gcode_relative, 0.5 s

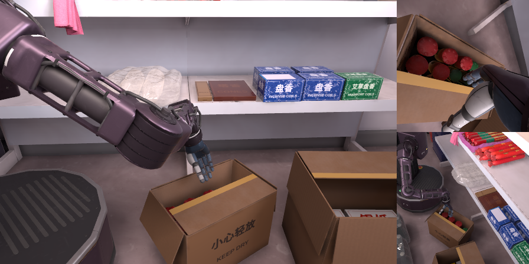R 431 -311 306, -18 -63 -75, 64 50 -58, 81, tips 13 -10 103, 18 89 104, 3 90 105, -11 90 102, -24 88 86. Camera -45 -713 765, 67 59 -45, 66 -75 0

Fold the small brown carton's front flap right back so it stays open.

G91 G1 X-6.8 Y-18.1 Z-62.2 A-0.1 B-0.5 C0.4 S80.6
